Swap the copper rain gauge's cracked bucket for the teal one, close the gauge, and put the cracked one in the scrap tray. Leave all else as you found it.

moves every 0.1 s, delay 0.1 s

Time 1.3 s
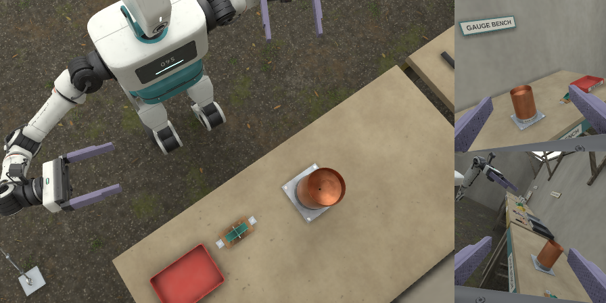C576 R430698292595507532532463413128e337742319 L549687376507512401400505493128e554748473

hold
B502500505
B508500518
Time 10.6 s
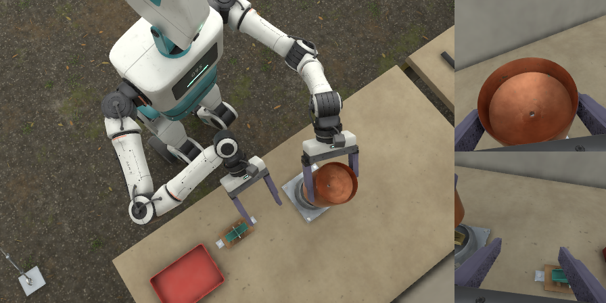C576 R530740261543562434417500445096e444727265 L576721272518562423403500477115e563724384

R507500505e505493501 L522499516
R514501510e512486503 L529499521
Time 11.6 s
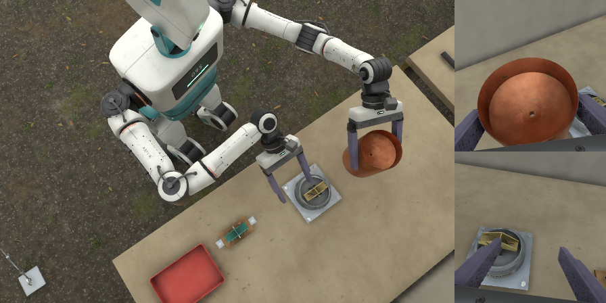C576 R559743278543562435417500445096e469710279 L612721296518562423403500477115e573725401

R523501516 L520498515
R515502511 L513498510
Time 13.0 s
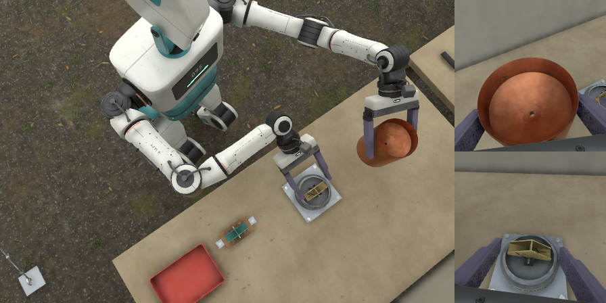C576 R573750280551562440417514445096e474716283 L622721303518562423403500477115e574723405

R505509493
R503505497
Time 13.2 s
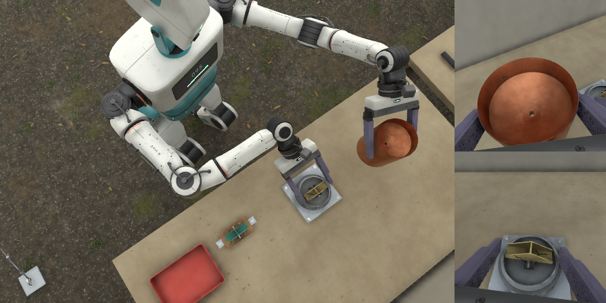C576 R575753277552561440418516445096e474717282 L622721303518562423403500477115e574723405

hold
hold
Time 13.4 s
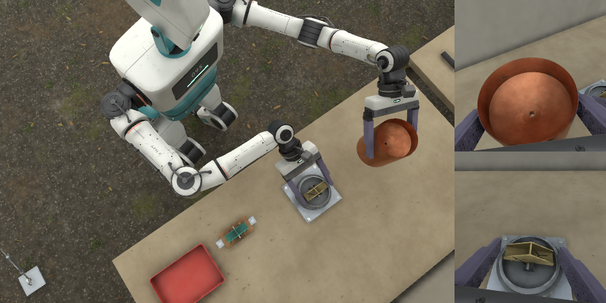C576 R575754277552562440418516445096e474718283 L622721303518562423403500477115e574723405

hold
hold
R499499500
hold
hold
R500499500
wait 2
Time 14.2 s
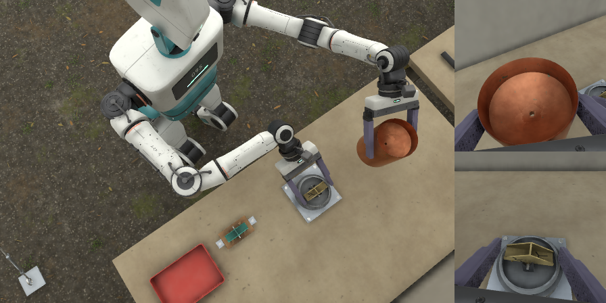C576 R575754277552561440418516445096e474718282 L622721303518562423403500477115e574723405

R500500500500500499481
hold
R499500500
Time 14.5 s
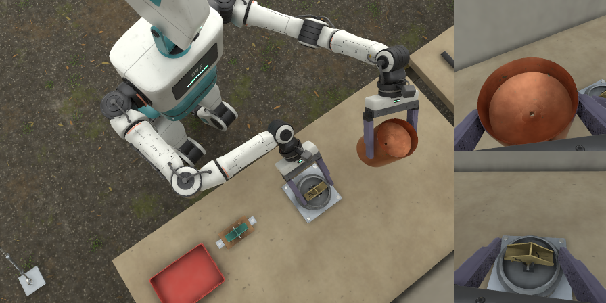C576 R575754277552561440418516445096e474718282 L622721303518562423403500477115e574723404

hold
hold
